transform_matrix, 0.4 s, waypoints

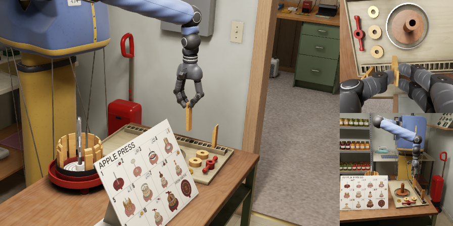R 778 27 232, 1 3 -100, -99 -15 -1, 3, tips 0 -13 176, 15 12 178, -15 12 178. Camera 1908 -1497 948, -58 72 -37, 77 64 5
matrix: 0.147 -0.989 0.007 0.778 -0.989 -0.147 0.031 0.027 -0.029 -0.012 -0.999 0.232; gripper: 0.003; thumb: 0.000 -0.013 0.176; index: 0.015 0.012 0.178; middle: -0.015 0.012 0.178

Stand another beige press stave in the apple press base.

matrix: -0.052 -0.999 -0.006 0.704 -0.997 0.051 0.064 -0.104 -0.064 0.009 -0.998 0.299; gripper: 0.000; thumb: 0.000 -0.002 0.172; index: 0.015 0.002 0.174; middle: -0.015 0.002 0.174
